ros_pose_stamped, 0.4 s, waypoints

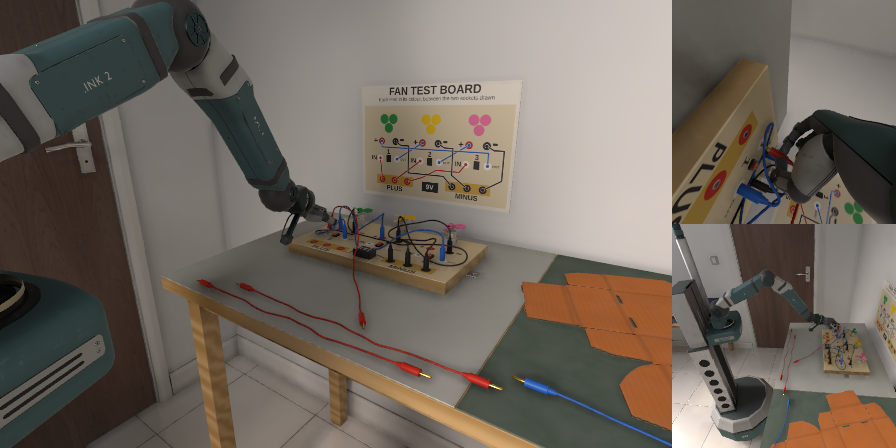R 798 -100 57, 59 -63 -50, 73 69 0, 0, tips 18 36 106, 20 56 108, 7 45 63. Base. Camera -124 -415 364, 90 30 -31, 31 -95 -3
pose: {position: {x: 0.7979, y: -0.1005, z: 0.0572}, orientation: {x: 0.344, y: 0.796, z: -0.198, w: 0.457}}
gripper: {position: 0.0000}
thumb: {thumb_x: 0.0180, thumb_y: 0.0361, thumb_z: 0.1063}
index: {index_x: 0.0201, index_y: 0.0557, index_z: 0.1083}
middle: {middle_x: 0.0065, middle_y: 0.0448, middle_z: 0.0629}
base: {forward: 0.0000, left: 0.0000, turn_left: 0.000}

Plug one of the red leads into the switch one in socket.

pose: {position: {x: 0.7980, y: -0.1003, z: 0.0542}, orientation: {x: 0.343, y: 0.796, z: -0.199, w: 0.458}}
gripper: {position: 0.0003}
thumb: {thumb_x: 0.0197, thumb_y: 0.0425, thumb_z: 0.1035}
index: {index_x: 0.0196, index_y: 0.0496, index_z: 0.1050}
middle: {middle_x: 0.0065, middle_y: 0.0447, middle_z: 0.0630}
base: {forward: 0.0000, left: 0.0000, turn_left: 0.001}
